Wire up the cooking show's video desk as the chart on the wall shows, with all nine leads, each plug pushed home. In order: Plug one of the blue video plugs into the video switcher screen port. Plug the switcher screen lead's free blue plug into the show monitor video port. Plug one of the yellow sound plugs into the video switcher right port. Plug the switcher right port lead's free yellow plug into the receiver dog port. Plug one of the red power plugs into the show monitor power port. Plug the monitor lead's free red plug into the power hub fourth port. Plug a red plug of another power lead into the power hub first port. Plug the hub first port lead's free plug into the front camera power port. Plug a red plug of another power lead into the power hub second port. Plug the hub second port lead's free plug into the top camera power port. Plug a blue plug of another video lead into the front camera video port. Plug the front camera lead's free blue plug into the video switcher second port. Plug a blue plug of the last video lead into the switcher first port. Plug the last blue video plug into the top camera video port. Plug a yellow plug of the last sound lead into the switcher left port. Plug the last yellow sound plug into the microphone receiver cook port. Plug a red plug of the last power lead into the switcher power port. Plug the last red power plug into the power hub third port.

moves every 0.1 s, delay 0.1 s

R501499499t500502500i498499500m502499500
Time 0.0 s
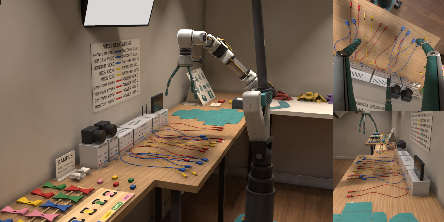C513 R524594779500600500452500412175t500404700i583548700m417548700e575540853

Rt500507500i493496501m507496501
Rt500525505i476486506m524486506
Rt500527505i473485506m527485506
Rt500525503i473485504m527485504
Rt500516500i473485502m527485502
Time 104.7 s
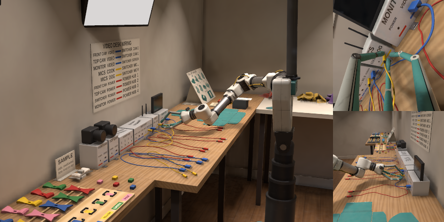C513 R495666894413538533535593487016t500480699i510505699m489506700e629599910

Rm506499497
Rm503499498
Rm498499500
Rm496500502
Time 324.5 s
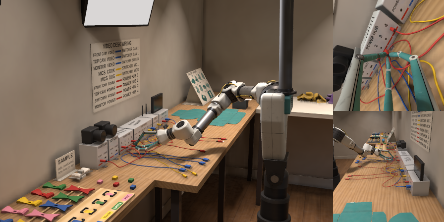C513 R461666781415542533539591484006t500487700i508504700m495503699e590594800

R488498503503492507500
R489499502503492507500
R492498501502494505500
R495499500502496504500
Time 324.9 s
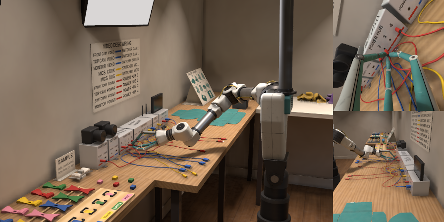C513 R456666782410535527533594491006t500487700i508504700m495503699e591597800

R498498500
hold
hold
hold
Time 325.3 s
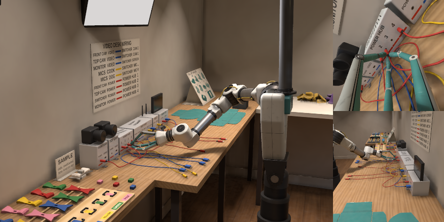C513 R455666782409532525531595492006t500487700i508504700m495503699e592599800

R499498499499500498500
R498499499499500496500
R496499498
R495500498499500498500
R495500498
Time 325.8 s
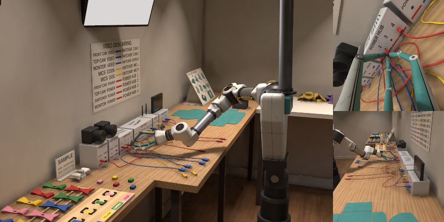C513 R455666782410535524534594492006t500487700i508504700m495503699e591597800

R496500499
R498499500
R499497502m499501501
Ri495492497m498501501
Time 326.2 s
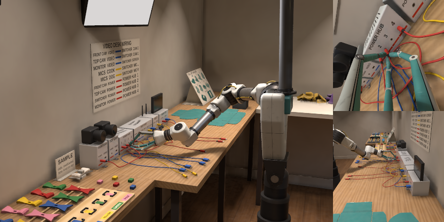C513 R454666782410536524535593491006t500487700i508504700m495503699e590598799

R500496503m498501501
Rm499500500
Rm501500500
R499498500
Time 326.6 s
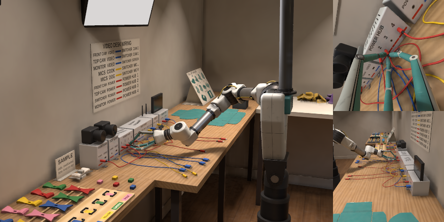C513 R454666783410536524535593491007t500487700i508504700m493504700e591597800

hold
hold
hold
R499497498m501499499
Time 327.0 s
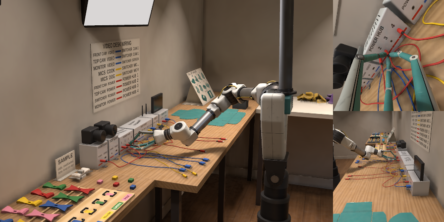C513 R454666784410536524535593491007t500488700i509504700m494504700e591597800

Rm501498499
R498497499
Rm501498499
R498497499i495492498
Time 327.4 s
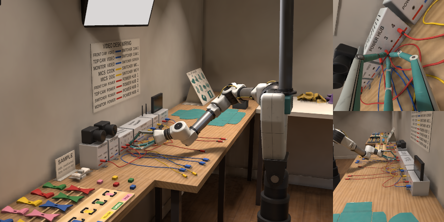C513 R453666783410536524535593491006t500488700i508504700m494503699e591597800

hold
R497497498
R497498498
hold
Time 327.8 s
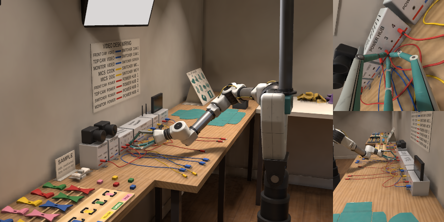C513 R453666783410536524535593491006t500488700i508505700m494503699e591597800

R497499500
hold
R497497500
hold
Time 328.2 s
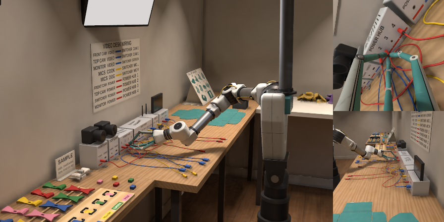C513 R453666783410536524535593491006t500488700i508505700m494503699e590597800

hold
hold
hold
Rt500496499i505503499m496502499
Ri504502499
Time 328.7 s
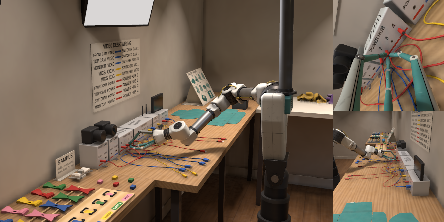C513 R453666783410536524535593491006t500488700i508505700m494503699e590597800

Rt500496499i504502499m496503499
Rt500493500i507503500m494504500
Rt500494501i506503501m493504501
Rt500497501i503502501m494504501
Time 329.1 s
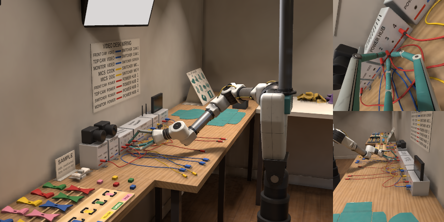C513 R452665784410536524535593491018t500482699i514509699m489506698e590597799

R501499499
Rt500501500
Ri500499500m499500501
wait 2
R506501497502506506500
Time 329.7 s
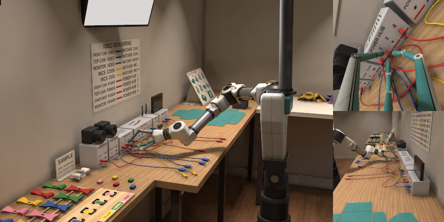C513 R452665784410536524535593491028t500480700i517510700m482510700e590597799

R510503495504510511500
R510504494504510511500
R506501495
R503498497501503504500
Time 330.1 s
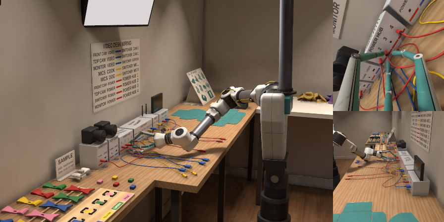C513 R454666783409527533525596491028t500480700i517510700m482510700e589602798

hold
hold
hold
Rt500517499i476487491m524487491
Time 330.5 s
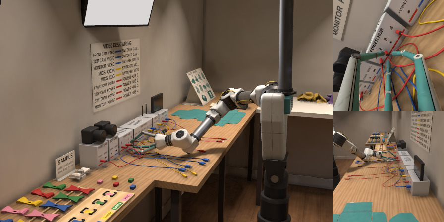C513 R455666783409524535523597491028t500480700i517510700m482510700e588604797

Ri476487490m524487490
Rt500514498i478487489m523487489
Rt500516496i478487488m522487488
Rt500523492m522488488
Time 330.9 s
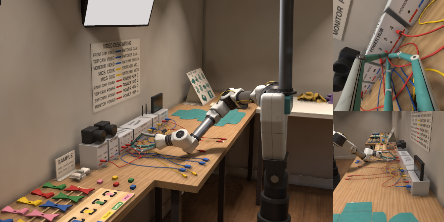C513 R455666783409524535523597491001t500490700i505502695m496502695e588604797

Rt500525490m520489489
R500500499t500527488
Rt500527488
Rt500527488i479486488m519487489
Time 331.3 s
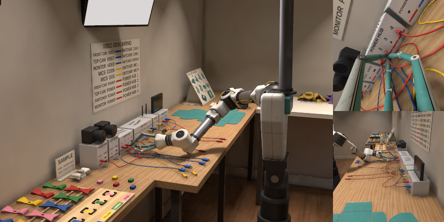C513 R455666783409524535523597491000t500493699i505504695m497503695e588604797

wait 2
R498499499
R497499499
R496499500e496497499
R495499501
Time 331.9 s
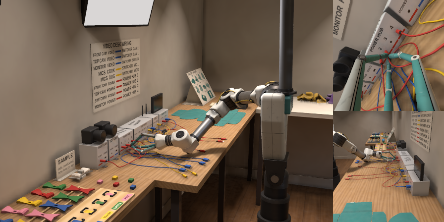C513 R455666783409524535523597491000t500493699i505504695m497503695e588604797

R494498502
R493498502
Rt500508497
Rt500512496
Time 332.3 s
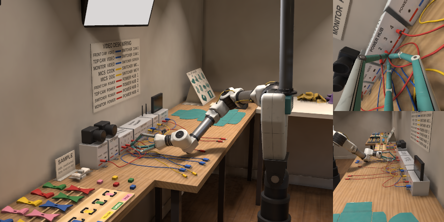C513 R454666783409524534523597491000t500494699i505505695m497504694e587603797

Rt500517494
Rt500523492i479487489m519488490
Rt500524491
Rt500525490
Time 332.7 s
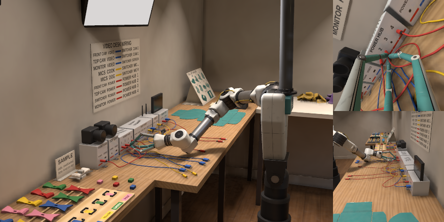C513 R454666783409524534523597491000t500493699i505504695m497503694e587603797

R496499500
R494499501
R493499501
R492499502
R490499503
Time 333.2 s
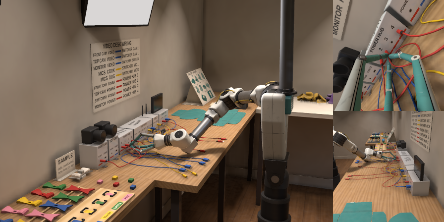C513 R453666783409524534523597491000t500494699i505505695m497504694e587603797

R489499504
R488499505t500506498
R486499506t500509497
Rt500514495
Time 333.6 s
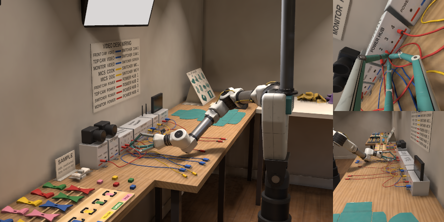C513 R453666783409524534523597491000t500494699i505505695m497504694e586604797

Rt500521493
R488498505t500522492
R490499504t500523492
R492500503
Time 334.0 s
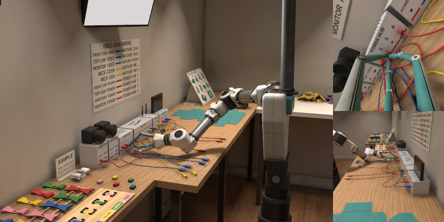C513 R453666783409524534523597491000t500493699i505505694m497504693e586604796

R494500502
R495500502
R495500502
hold
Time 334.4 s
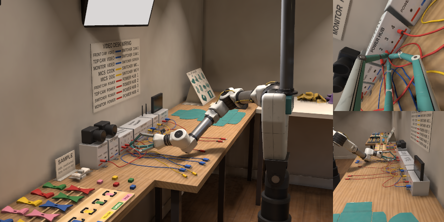C513 R453666783409524534523597491000t500493699i505505694m497504694e586604797

hold
Rt500486500i505503499m492505501
Rt500487499i511506498m485509501
Rt500490498i510506497
Rt500486499i513507501m485508502
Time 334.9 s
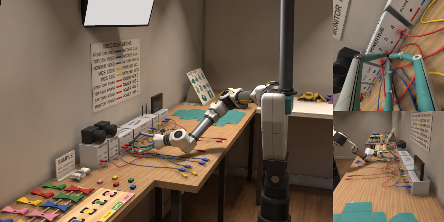C513 R452666784409524535523597491013t500484699i508507693m490508694e586604796

Rt500481501i505502505m496501503
R502498498t500481502i500498505m501498504
Ri498497504m504496503
hold
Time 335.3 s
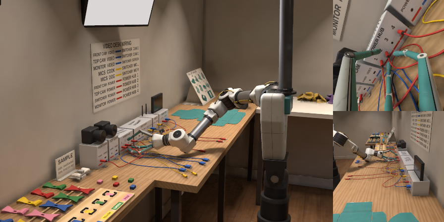C513 R451666784409524535523597491043t500463699i519512697m479513698e586604796

Ri500500502m502498501
hold
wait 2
R506488496499502496500
R512478494497505492500
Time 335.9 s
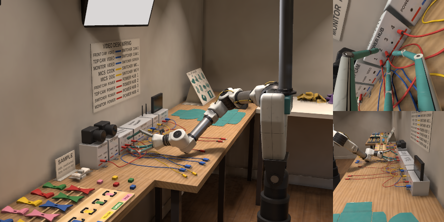C513 R452666784409524535523597491041t500460700i517510699m483510700e586604796

R519467491492513485500
R525464489487521478500
R529465488483529473500
R535470489479537470500
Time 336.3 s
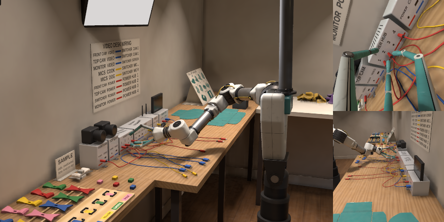C513 R457659783418538542533592481041t500460700i517510699m483510700e586595798

R541475490475544471500
R546480493473551476500
R549485496472555481500
R551490500473558487500e482490488
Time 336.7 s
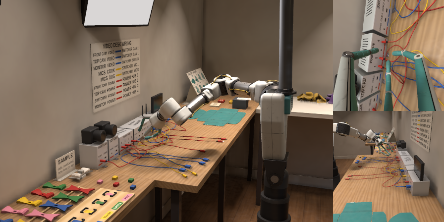C513 R471652782457571556540571442041t500460700i517510699m483510700e576583793

R553493503475560492500e494497496
R555496506477561497500e508499505
R556499508479562501500
R557502510481563505500
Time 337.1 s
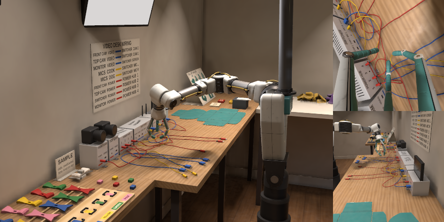C513 R490651783500589546497546411041t500460700i517510699m483510700e573581791

R558504511484563507500
R559505511487563509500e557508528
R560506510490563510500e566506528
R560507509492563511500e571505525
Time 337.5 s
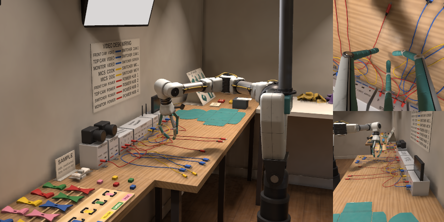C513 R510653785517597520435526428041t500460700i517510699m483510700e586583799

R560510508494564511500e579506522
R559512507497564511500e579507516
R557516505499563510500e580508511
R551518503500559508500
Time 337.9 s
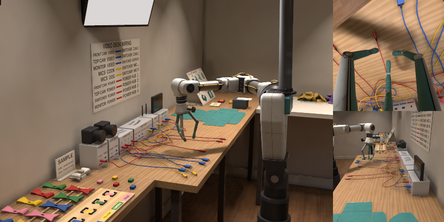C513 R529657787511599502401512488041t500460700i517510699m483510700e610585806

R544522501501551506500
R532523500501538504500
R520522499501525502500
R510515499500513501500
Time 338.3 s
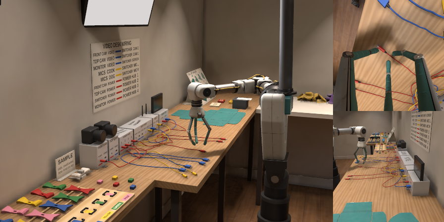C513 R543664788503600499411503545041t500460700i517510699m483510700e631587808

R504507499
hold
hold
hold
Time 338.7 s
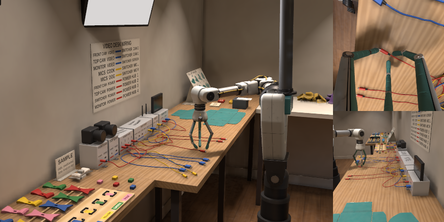C513 R546668788502600498417503555041t500460700i517510699m483510700e634588808

R499500499
R498502499
R497503499
R498504499
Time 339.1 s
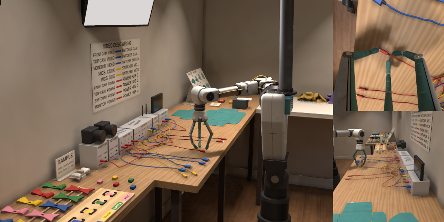C513 R545669788502600498417503555041t500460700i517510699m483510700e634588808

R499505499
R500506499
R501505498
R501504498
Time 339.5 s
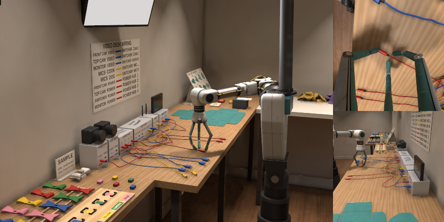C513 R545671788502600498417503555041t500460700i517510699m483510700e633588808

R502503498
R502502498
R502502498t500501500
Rt500502500
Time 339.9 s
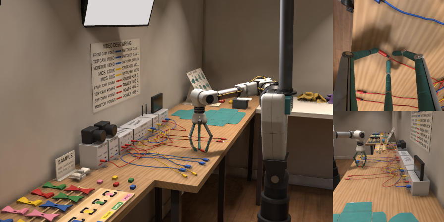C513 R545672788502600498417503555041t500459700i517510699m483510700e633589808

hold
Rt500503500
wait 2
Rt500501500i496498501m504498501
hold
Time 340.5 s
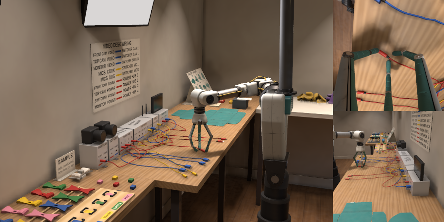C513 R545672788502600498417503555040t500460699i517510700m483510700e633589808

Ri495497501m505497500
Rt500501500i494496500m506496499
Rt500500501i494496499m507496499
Rt500499500i494496499m506497499
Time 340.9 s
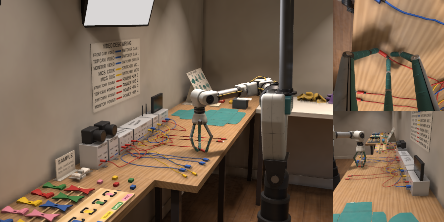C513 R545672788502600498417503555029t500460700i510506701m490506700e633589808

Rt500501500i496498499
Rt500502499
Rt500503499
hold
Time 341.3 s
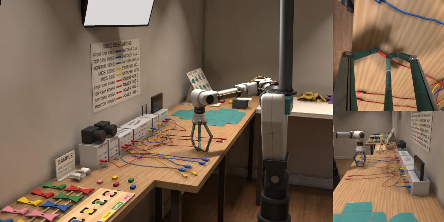C513 R545672788502600498417503555023t500460699i506503700m494504699e633589808

Rt500502500
Rt500500501
Rt500499502
Rt500497502
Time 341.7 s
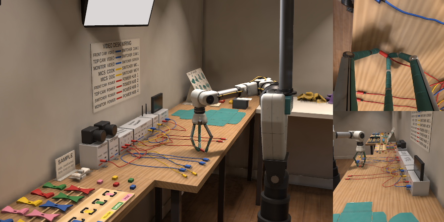C513 R545672788502600498417503555022t500461699i506503700m494504699e633589808

Rt500496501
R499499500497500494500t500497499
R497498501491498485500t500499498
R495498502485497475500t500502499
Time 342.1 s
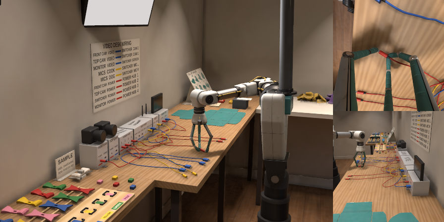C513 R546672788505600497417506555025t500457700i506503700m494504699e633589808

R494499502480496468500
R495500501478496465500t500502500
R496500499478497465500e419511483
R498500498483498473500e436507484
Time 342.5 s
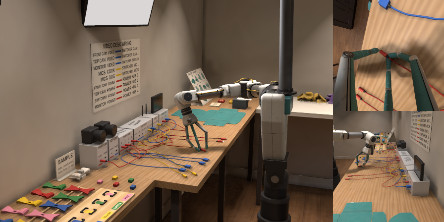C513 R546672788539589477424545546024t500459699i506503700m494504699e612591807

R499499498490499483500
R501498498496500493500
hold
hold
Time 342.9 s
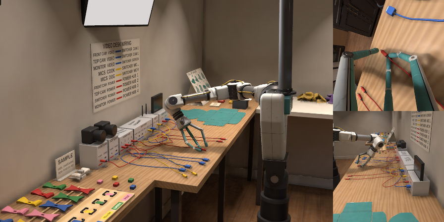C513 R547671787555577467434564538023t500460699i506503700m494504699e596593802

hold
hold
hold
Rt500503500
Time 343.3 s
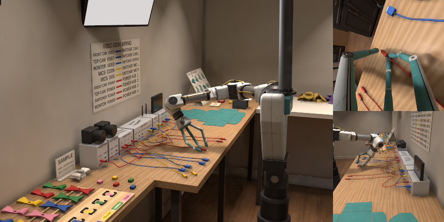C513 R547672787555577467434564539023t500460699i506503700m494504699e596593802

Rt500504502
Rt500504501
Rt500506501
Rt500507500
Rt500507500
